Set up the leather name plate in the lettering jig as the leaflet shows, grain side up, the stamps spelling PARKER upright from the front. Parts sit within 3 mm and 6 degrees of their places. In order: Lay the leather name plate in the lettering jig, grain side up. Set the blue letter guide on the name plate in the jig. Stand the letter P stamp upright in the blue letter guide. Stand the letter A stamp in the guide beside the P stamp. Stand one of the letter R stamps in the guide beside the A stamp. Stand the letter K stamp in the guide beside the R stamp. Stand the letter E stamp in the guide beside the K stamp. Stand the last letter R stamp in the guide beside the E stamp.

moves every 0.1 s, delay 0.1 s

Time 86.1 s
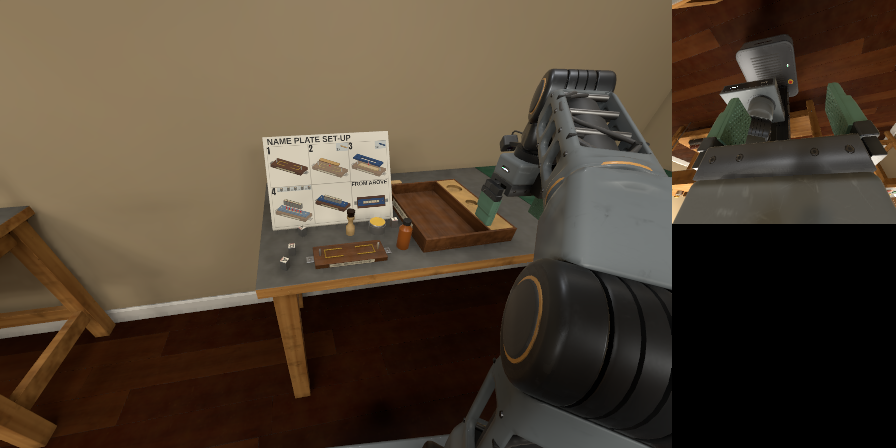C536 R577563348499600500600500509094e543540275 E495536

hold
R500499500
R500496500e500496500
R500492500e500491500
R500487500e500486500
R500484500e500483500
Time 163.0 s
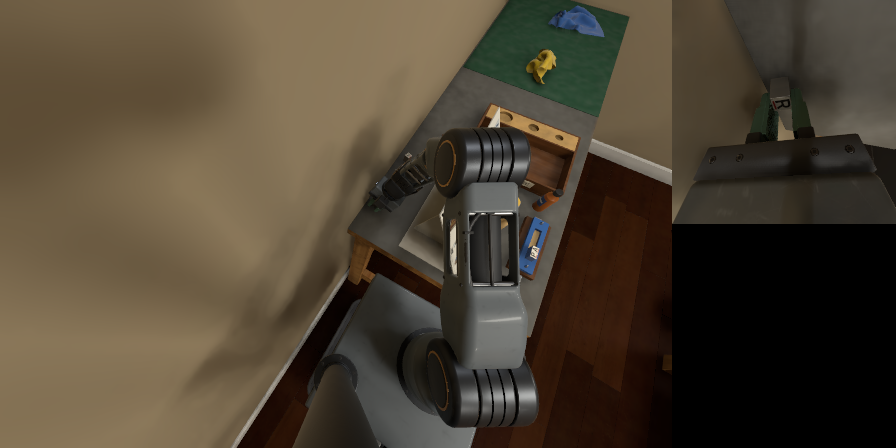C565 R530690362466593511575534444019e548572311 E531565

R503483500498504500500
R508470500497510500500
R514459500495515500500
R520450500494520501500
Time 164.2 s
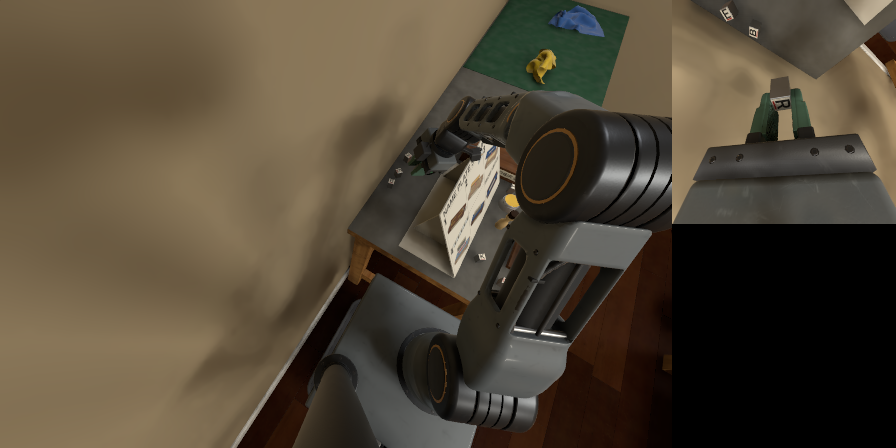C565 R554637362473596513510516402019e556544285 E531565

R546456499493531501500
R551466499494530501500
R557476498494531501500
R560491496494530501500
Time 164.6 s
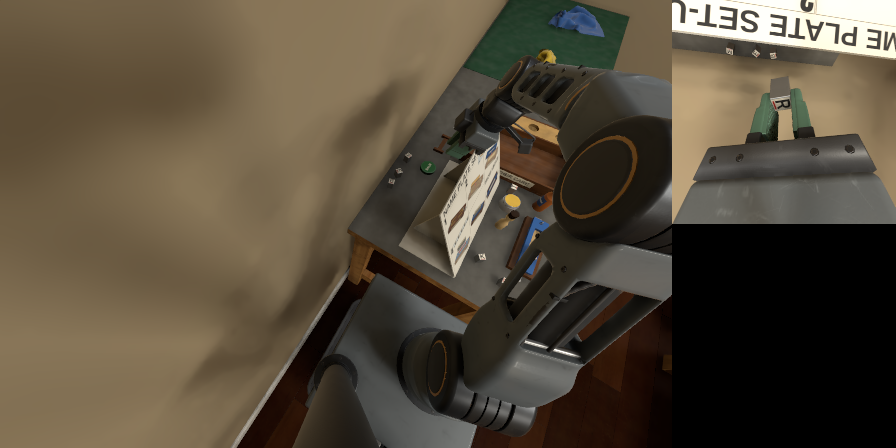C565 R573619361478597514467506406019e561540279 E531565

R561504494494528501500
R559517491495526500500
R556525489496525500500
R552532487497525500500
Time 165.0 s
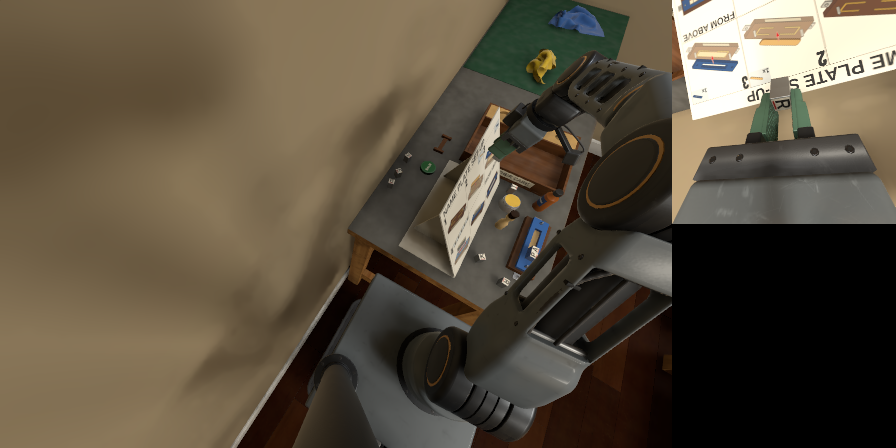C565 R598620359482597514431497428019e570544281 E531565

R549536486497525500500
R546540483497525501500
R543541481497525501500
R541543479497526501500
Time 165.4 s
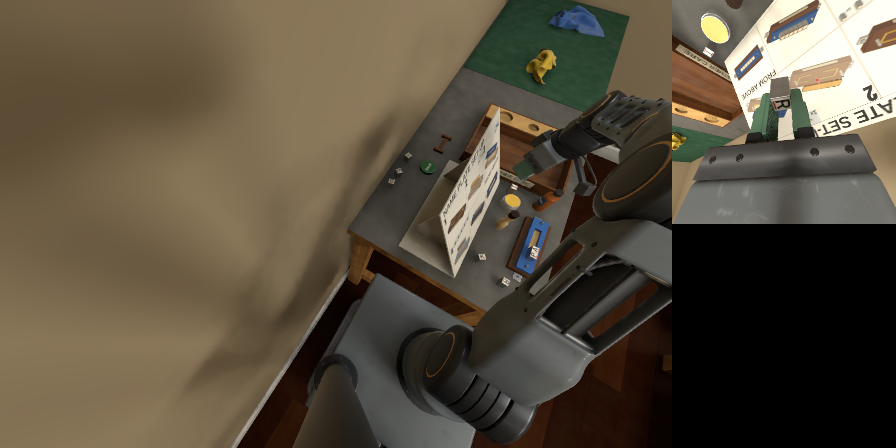C565 R619634353486598515410493458019e580550284 E531565

R540545478497527500500
R538545477498528500500
R536545476498529501500
R535546474498529501500
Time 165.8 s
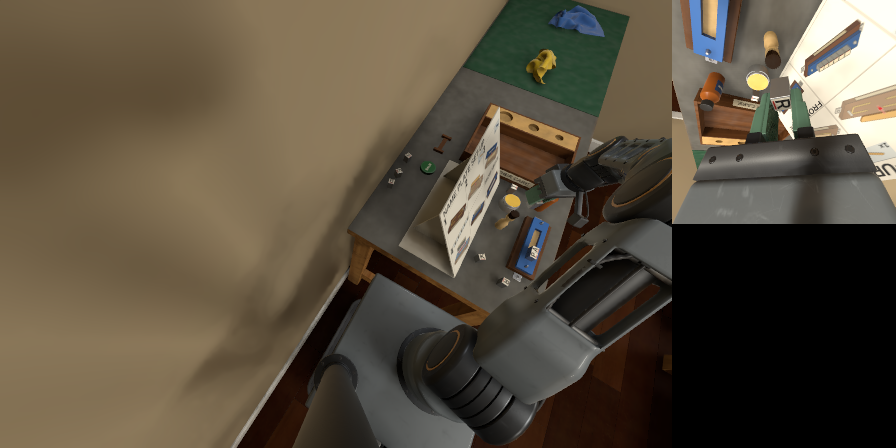C565 R636652344490598516401491496019e591558285 E531565

R534546474499529501500
R530544476499528501500
R526539478499525501500
R518529484499518500500
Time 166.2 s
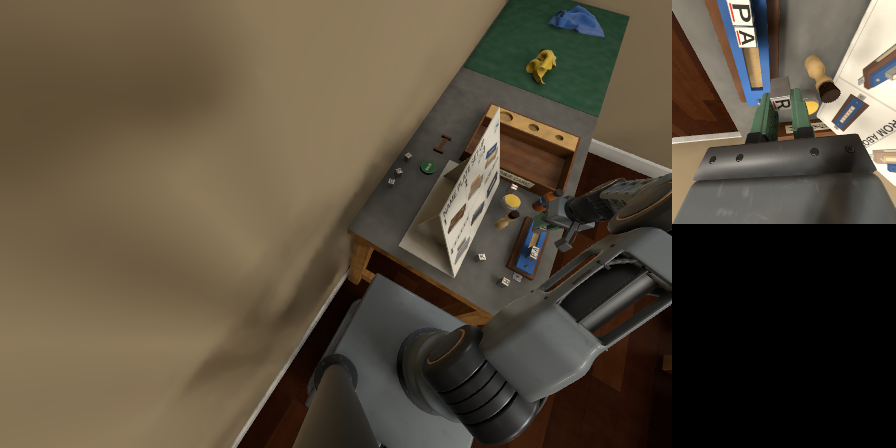C565 R651671333494598517408488538019e602569284 E531565

R511519490500511500500
R505510495500505500500
hold
R500500500
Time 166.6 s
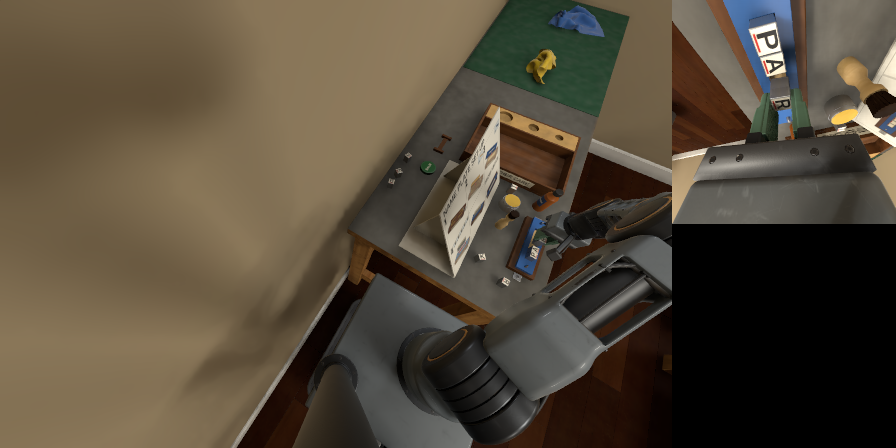C565 R656681328496598517417488555019e607575283 E531565

hold
hold
hold
R498501498501500501500
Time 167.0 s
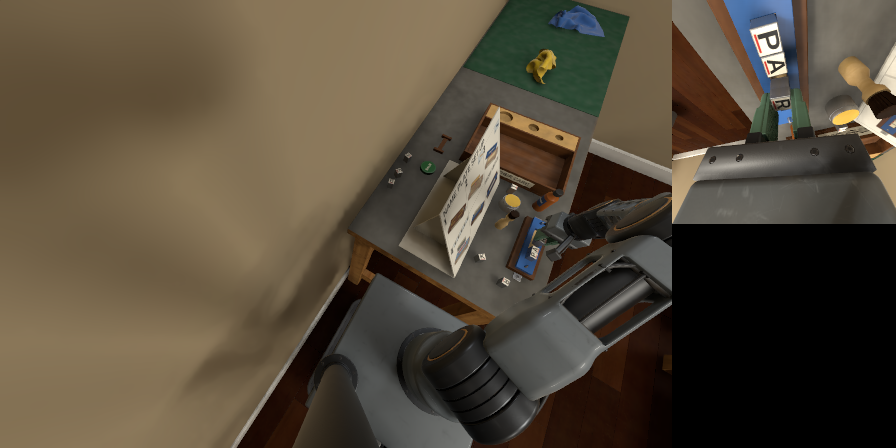C565 R656681328497599517417488555019e607575283 E531565

R497502496
R497502496
R498503497500499501500
R499503499
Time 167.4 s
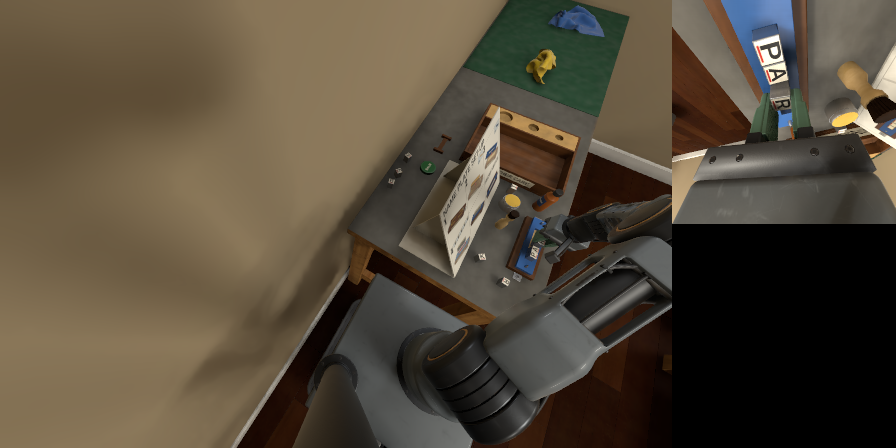C565 R655682327496598518417486554019e607575283 E531565

R500503499500500500500
R500502499
R500502499
R500502499498500497500
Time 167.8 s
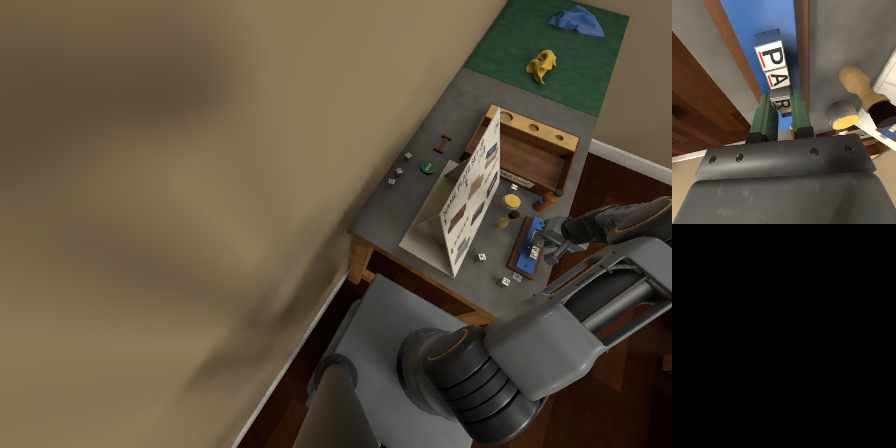C565 R655683326495598518417486554019e607575283 E531565

R499503499496500494500
R497504500496500493500
R497505500496500494500
hold
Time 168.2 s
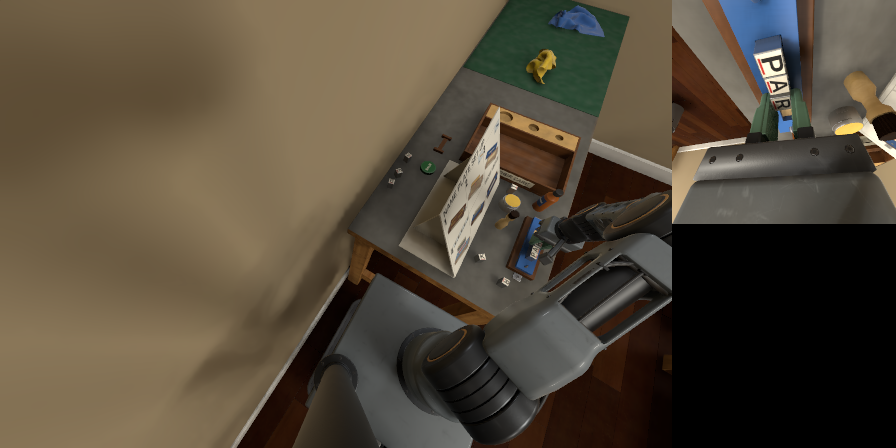C565 R655685326503599513416496555019e606575284 E531565

R499501500499500499500
hold
hold
R499500500500500500513
hold
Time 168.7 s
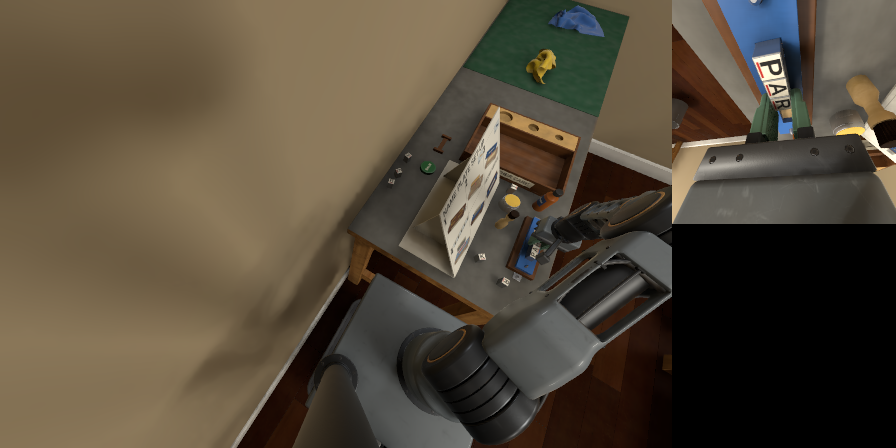C565 R655685326505599511416498555019e605575285 E531565

hold
hold
hold
R501499500
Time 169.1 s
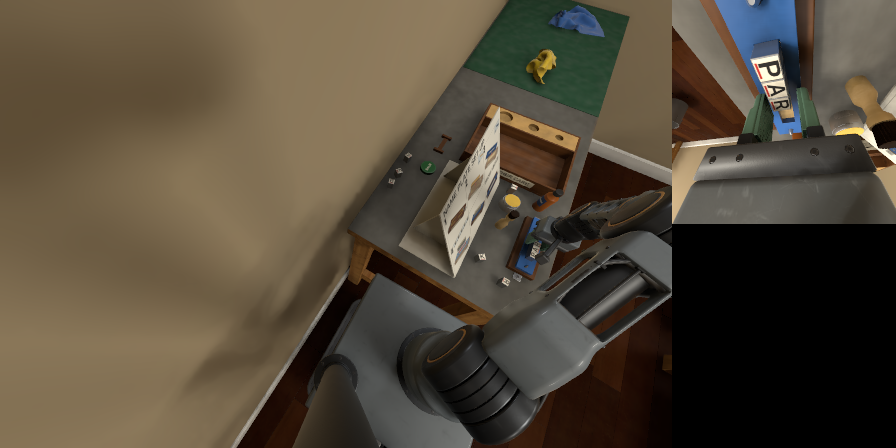C565 R654685326505599511416498555032e605574285 E531565

hold
hold
hold
R500491500
R499482500500498500500
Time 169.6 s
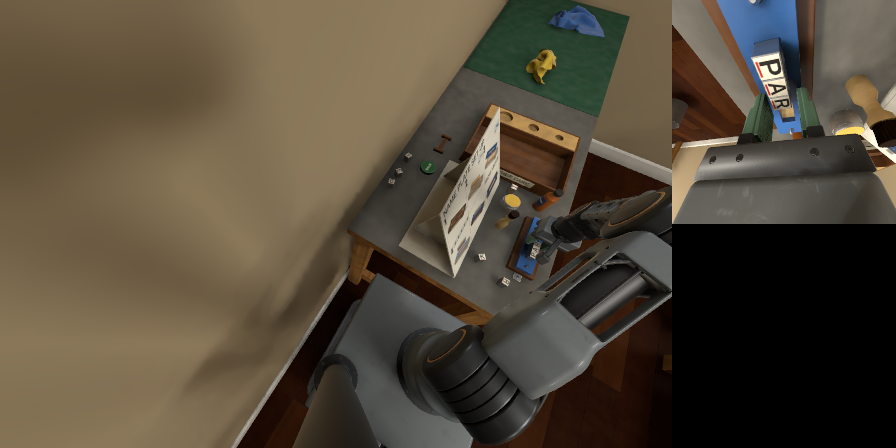C565 R655685326505599511416498555032e605574285 E531565

R497477499499491500500
R493477498498482500506
R488476497498473499500
R484474496497466499500
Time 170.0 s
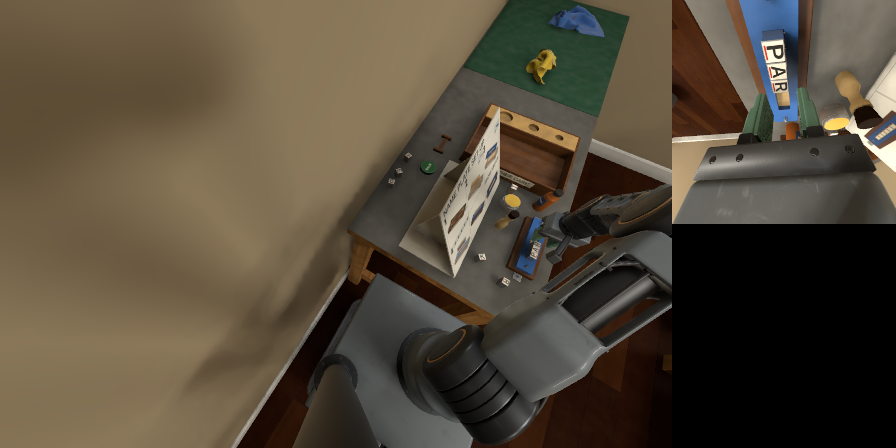C565 R653677325504599511410499544032e602568283 E531565

R479476494497463500500
R476480493497463501500
R471484492498463501500
R468489492498463501500
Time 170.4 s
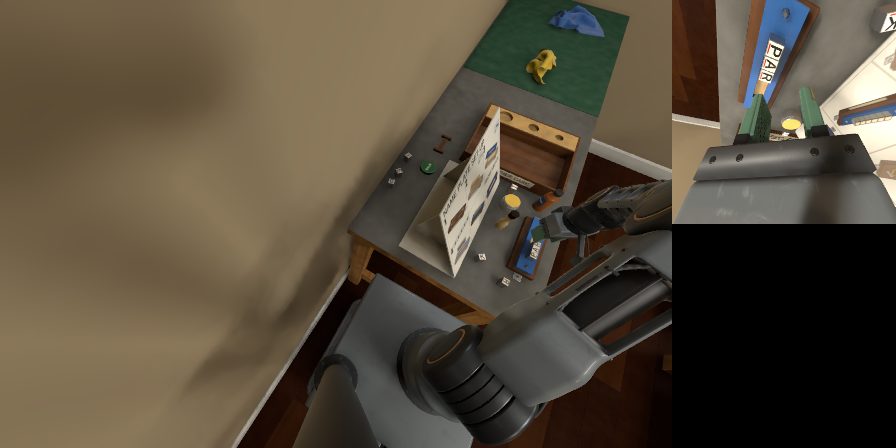C565 R645667323500600508400501493038e596559280 E531565

R465495491499462501500
R464500490499462501500
R465506490499463502500
R467511491500463502500
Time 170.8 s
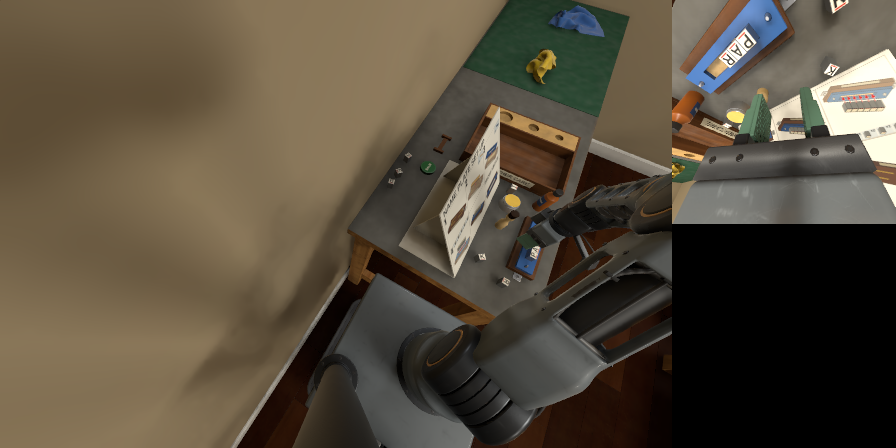C565 R630664319496600505419500442038e590552278 E531565

R472517492500462502500
R476520493501463503500
R480524495501464503500
R483526495501465503500
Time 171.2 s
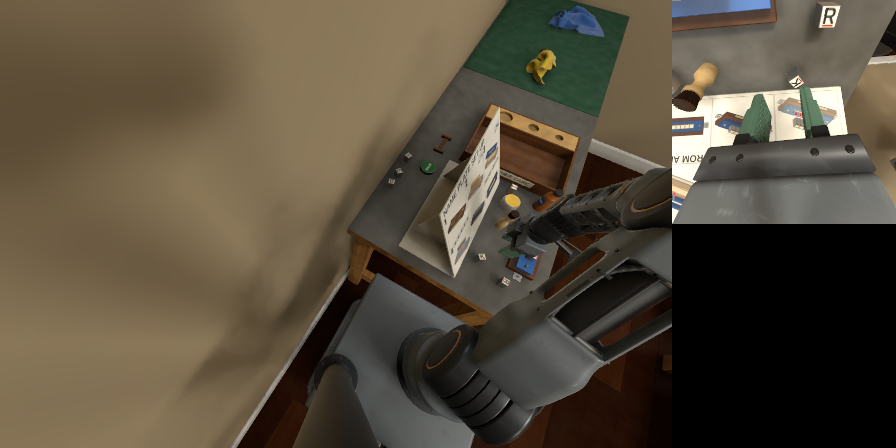C565 R618670316492600502461499408038e588552280 E531565

R488522497501472502500
R493516498501482502500
R497509499501491501500
hold
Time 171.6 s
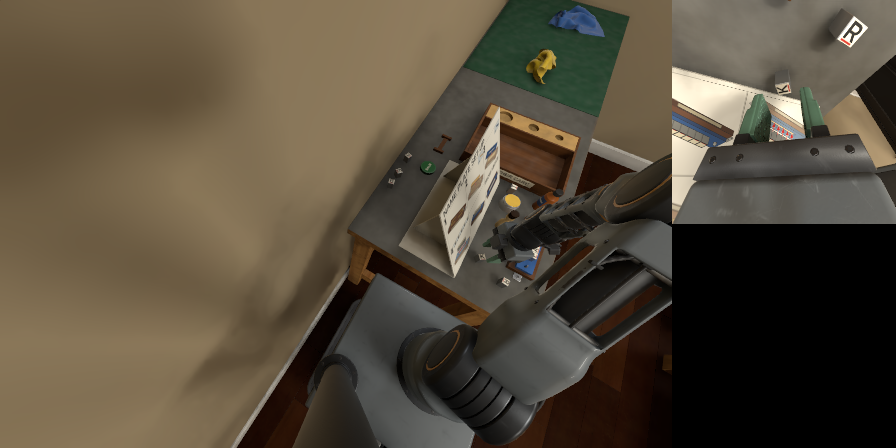C565 R613680315488599499500499400038e590557285 E531565

hold
hold
R502508501
R503516501
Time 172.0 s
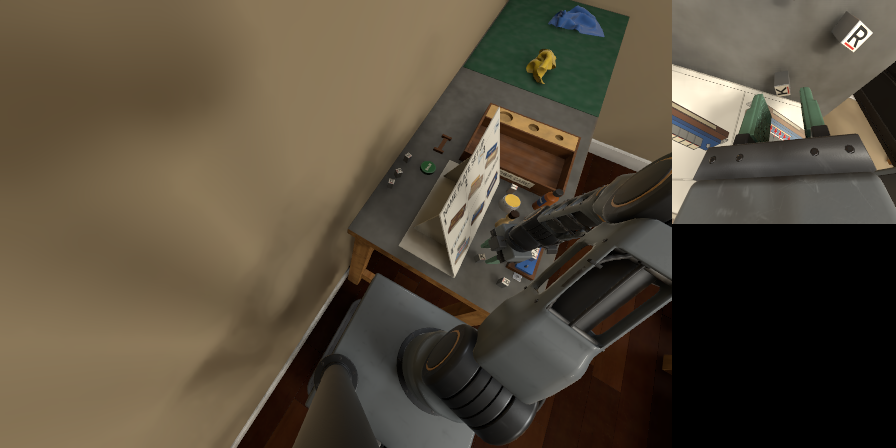C565 R612681315488599500503500400038e590557285 E531565

R503520501
R502519501500500500474
R501516500
R500512500
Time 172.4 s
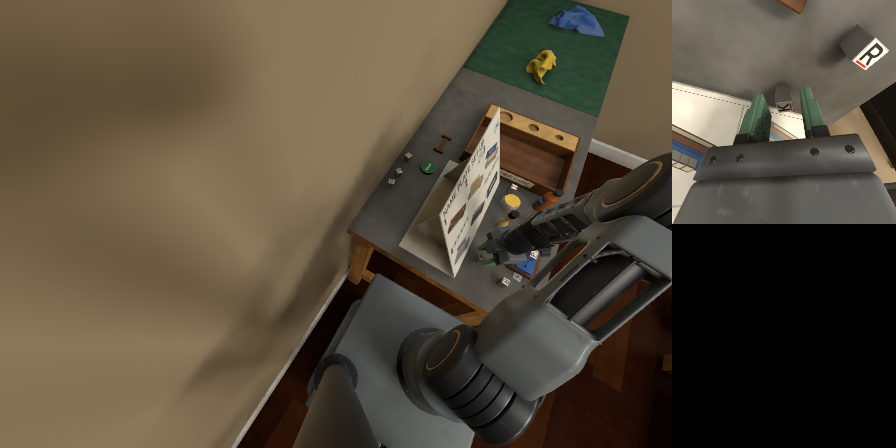C565 R614688315488599499503500400038e593563288 E531565

R500507500
hold
hold
hold
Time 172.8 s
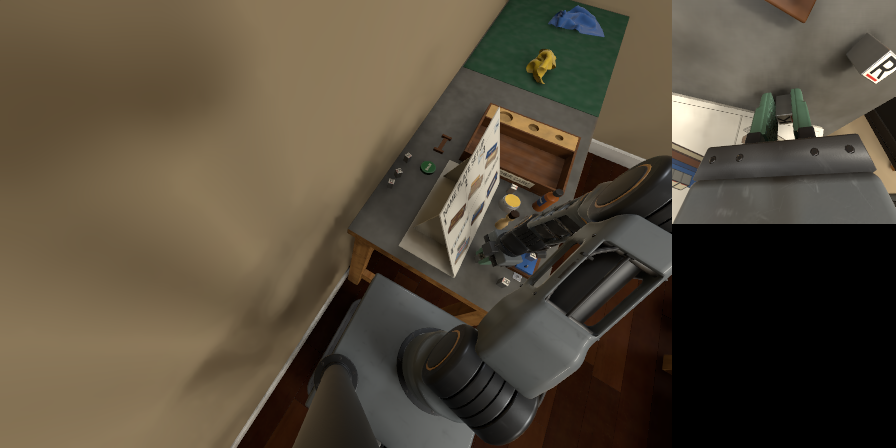C565 R614692315488599499503500400020e594566289 E531565

R502492501500498500500
R505484502500496500492
R513475506501490501500
R523469511502483501500
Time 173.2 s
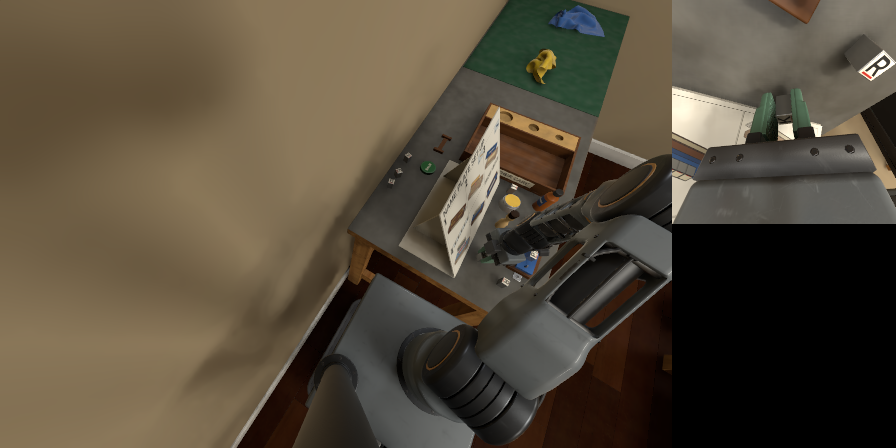C565 R615688315488599499506500400019e594563288 E531565

R534464517502476502500
R541464520502473502500
R548471523503472502500
R552481523503472502500
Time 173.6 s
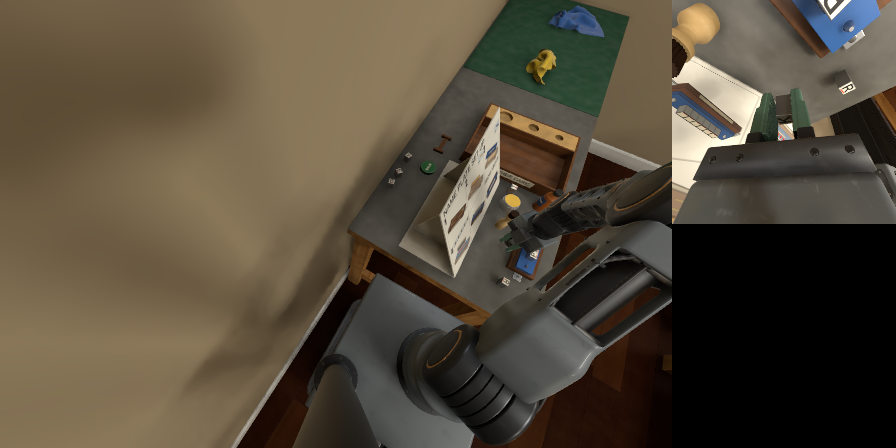C565 R628674322486599498537504407019e594561285 E531565

R556492521504470502500
R556502517504470502500
R546518512503475502500
R531531508503482501500
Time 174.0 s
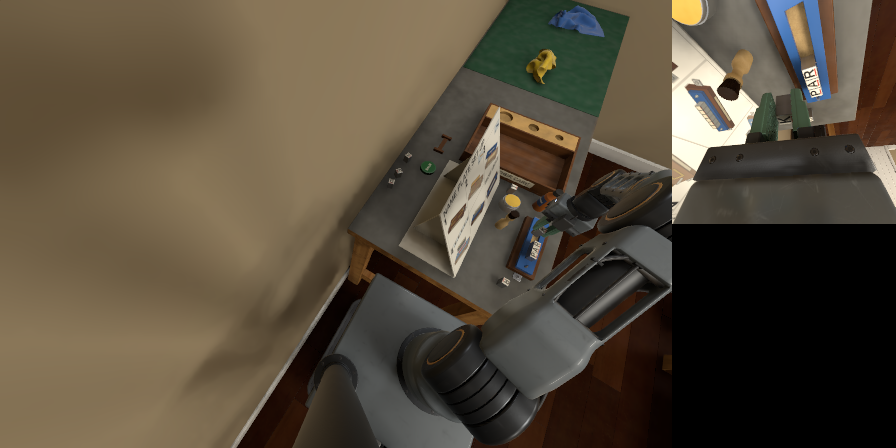C565 R650669330483599497572510432019e603574287 E531565

R516532504502490500500
R506524502501496499500
R501513501
R500505500
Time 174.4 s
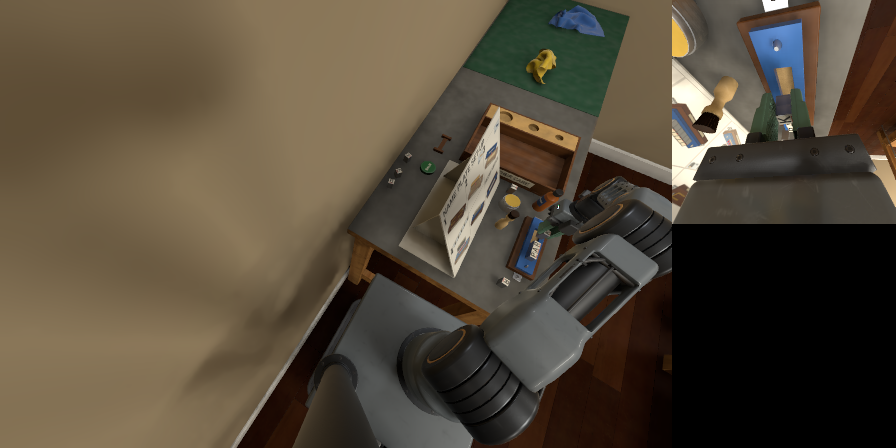C565 R659681332483598496583512446019e609590289 E531565

hold
hold
R497501496
R495502492500500501500
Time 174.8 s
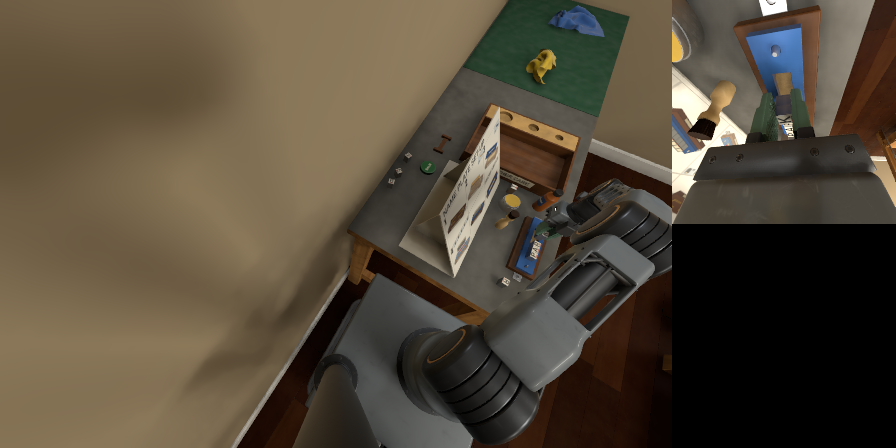C565 R659682332483599496583512446019e609591289 E531565

R495502492
R497503494
R498503497
R500503499
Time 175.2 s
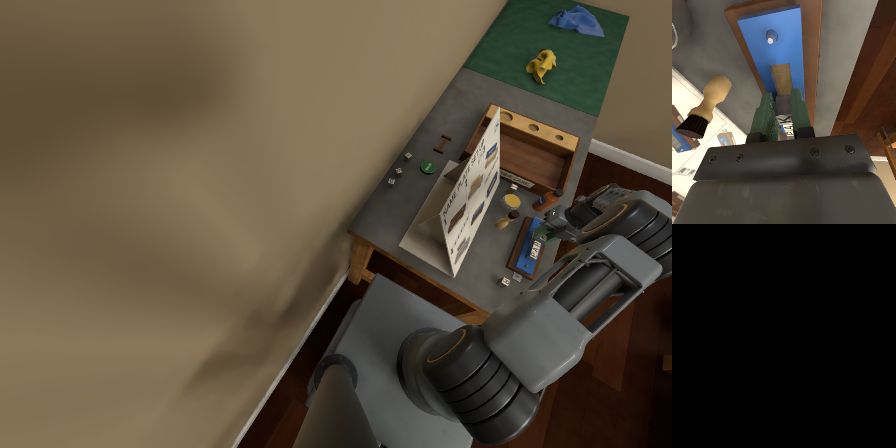C565 R657683329483598496583513446019e609588288 E531565

R501502499
R501502499499500499500
R500502499498500497500
R498504499496500495500
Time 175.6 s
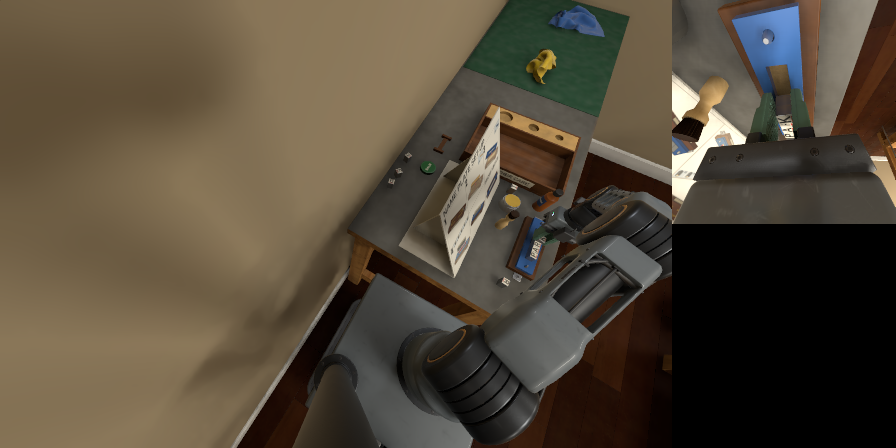C565 R657684329483598496583512446019e609589288 E531565

R498504499496500493500
R498504500496500493500
R498503500497500496500
hold
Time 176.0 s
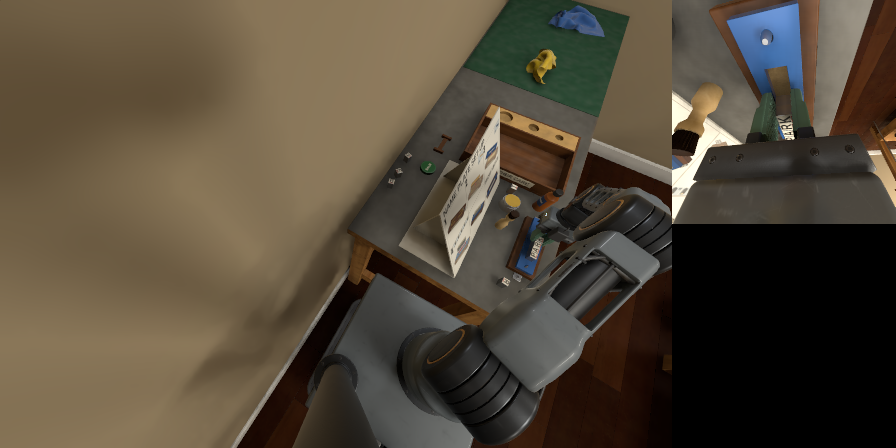C565 R657686329492599491584501445019e607587290 E531565

hold
R500501499500500500513
hold
hold
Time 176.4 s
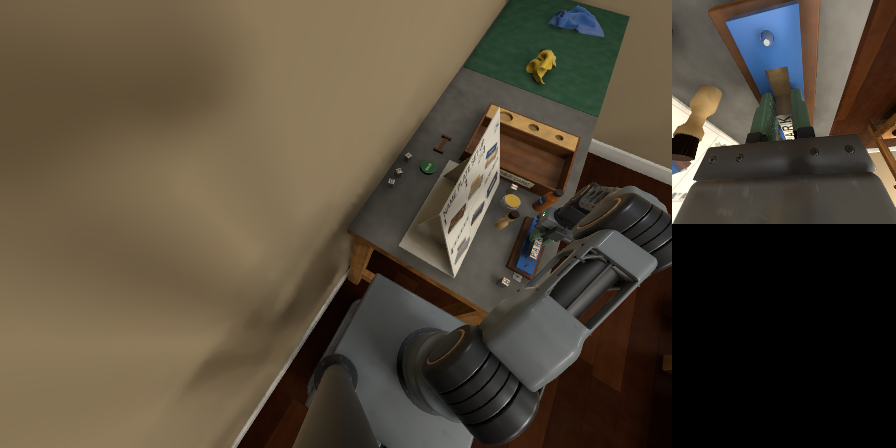C565 R657686329493599490584500445020e607587290 E531565

R500500500
hold
hold
hold
R500491500
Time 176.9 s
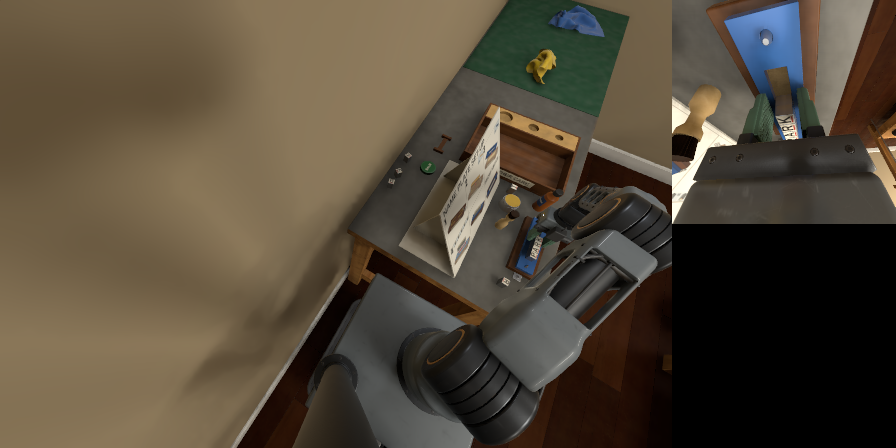C565 R657686329493599489584500445032e607587290 E531565

R499482500
R494475503500499500500
R488472508500498500506
R479465515501496501500
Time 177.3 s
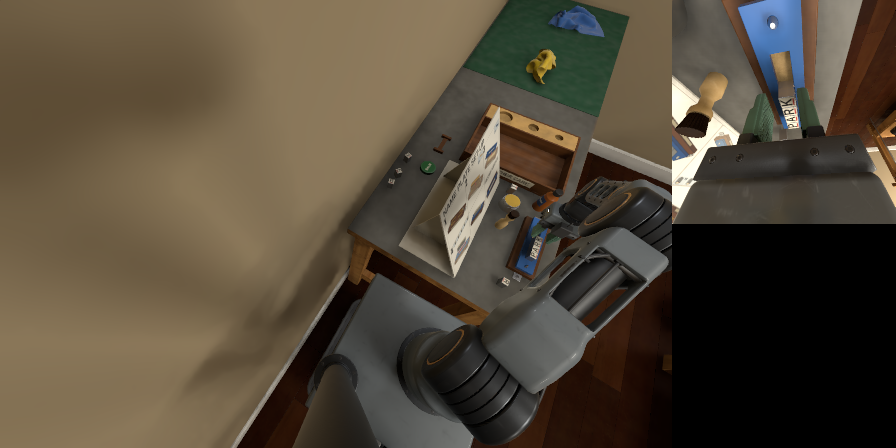C565 R655679330493599490584500446032e605582290 E531565

R471459519501494501500
R466456521501494501500
R463456523501493501500
R463457524501493501500
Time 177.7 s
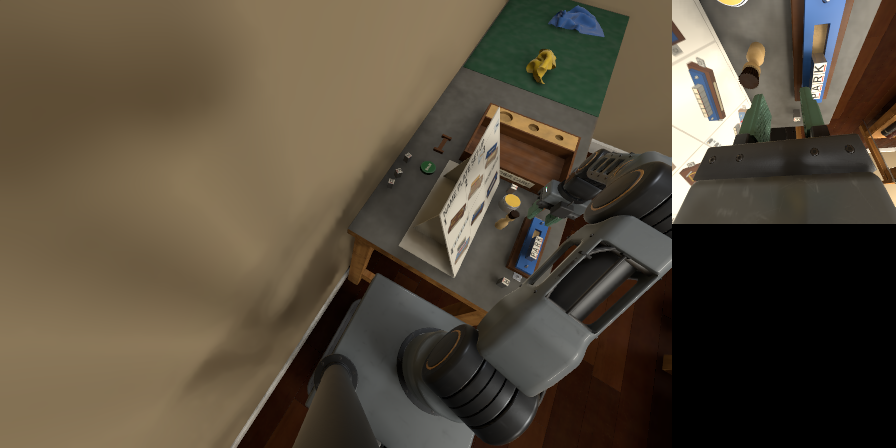C565 R643661337493599491588501453038e597569290 E531565

R463457525502493501500
R462459525502493501500
R461460525501492501500
R460461526501492501500
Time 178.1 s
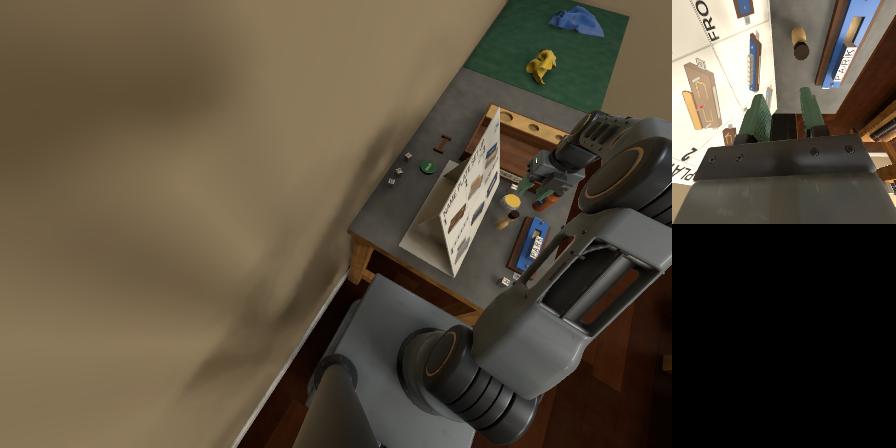C565 R626643348494599492593503463038e586559290 E531565

R459463527502491501500
R458465528502491501500
R457467529502490501500
R455473530502489501500
